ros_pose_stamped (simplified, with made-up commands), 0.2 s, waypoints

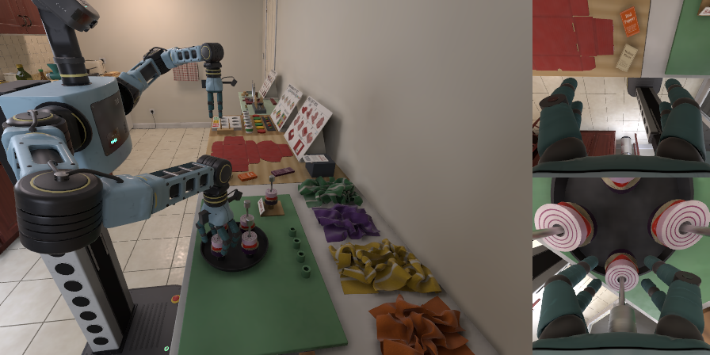R 410 -236 943, -1 0 -100, 70 -71 -1, 60, tips 19 -38 131, 19 38 131, -19 38 131, -19 -37 131. L 402 304 1170, 0 0 -100, 0 -100 0, 112, tips 19 66 131, 19 -66 131, -19 -66 131, -19 66 131. Base. Camera 455 -787 1444, 13 87 -48, 99 -14 2
right_pose: {position: {x: 0.4104, y: -0.2355, z: 0.9434}, orientation: {x: -0.925, y: -0.379, z: 0.003, w: 0.002}}
right_gripper: {position: 0.0596}
right_thumb: {thumb_x: 0.0186, thumb_y: -0.0379, thumb_z: 0.1314}
right_index: {index_x: 0.0186, index_y: 0.0379, index_z: 0.1310}
right_middle: {middle_x: -0.0186, middle_y: 0.0375, middle_z: 0.1307}
right_ring: {ring_x: -0.0186, ring_y: -0.0374, ring_z: 0.1313}
left_pose: {position: {x: 0.4016, y: 0.3042, z: 1.1697}, orientation: {x: 1.000, y: 0.000, z: -0.001, w: 0.001}}
left_gripper: {position: 0.1117}
left_thumb: {thumb_x: 0.0186, thumb_y: 0.0661, thumb_z: 0.1310}
left_index: {index_x: 0.0186, index_y: -0.0661, index_z: 0.1310}
left_middle: {middle_x: -0.0186, middle_y: -0.0661, middle_z: 0.1310}
left_ring: {ring_x: -0.0186, ring_y: 0.0661, ring_z: 0.1310}
base: {forward: 0.0000, left: 0.0000, turn_left: 0.000}

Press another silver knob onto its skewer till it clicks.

right_pose: {position: {x: 0.4103, y: -0.2362, z: 0.9389}, orientation: {x: -0.925, y: -0.379, z: 0.002, w: 0.002}}
right_gripper: {position: 0.0594}
right_thumb: {thumb_x: 0.0186, thumb_y: -0.0381, thumb_z: 0.1314}
right_index: {index_x: 0.0186, index_y: 0.0374, index_z: 0.1315}
right_middle: {middle_x: -0.0186, middle_y: 0.0373, middle_z: 0.1305}
right_ring: {ring_x: -0.0186, ring_y: -0.0377, ring_z: 0.1313}
left_pose: {position: {x: 0.4019, y: 0.3041, z: 1.1696}, orientation: {x: 1.000, y: 0.000, z: -0.001, w: 0.001}}
base: {forward: -0.0001, left: -0.0002, turn_left: 0.000}
